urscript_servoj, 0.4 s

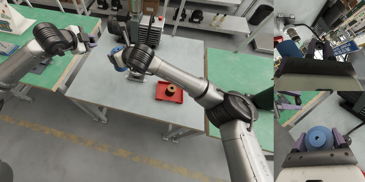R joints 76 5 -75 89 -133 53 33, 575 189 242, 50 68 -54, 81 -59 0, 70. L joints 60 62 -48 112 -122 61 155, 601 323 261, 76 -23 -60, 63 42 65, 24. Torso joints 290. Camera 222 16 620, 45 12 -88, 25 -97 0
servoj([1.3283, 0.0875, -1.3013, 1.5565, -2.3186, 0.9230, 0.5808]) # right
rq_move(66) # right
servoj([1.0450, 1.0775, -0.8434, 1.9465, -2.1346, 1.0632, 2.7115]) # left
rq_move(189) # left
set_torso([0.290])

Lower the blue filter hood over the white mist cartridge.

servoj([1.4022, 0.1298, -1.2403, 1.4375, -2.2047, 0.9286, 0.4829]) # right
rq_move(87) # right
rq_move(255) # left
